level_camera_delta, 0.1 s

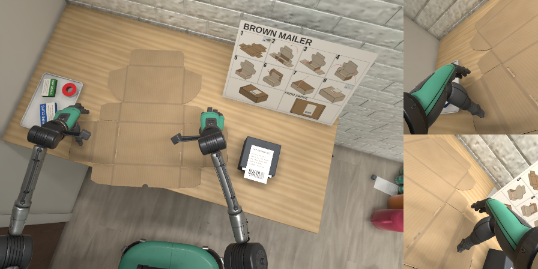R 16 962 267, -1 100 -6, 2 6 100, 96, tips 15 -12 123, 21 106 124, 4 106 125, -13 107 122, -28 104 102. L -417 967 282, -1 100 -8, -2 -8 -100, 96, tips 15 12 123, 21 -106 124, 4 -106 125, -13 -107 122, -28 -104 102. Base. Camera 1874, 0 97 25, 100 0 0

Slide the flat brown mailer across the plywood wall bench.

R509524497500500500500t500500500i500500500m500500500r500500500l500500500 L509522497t500500500 B500500500
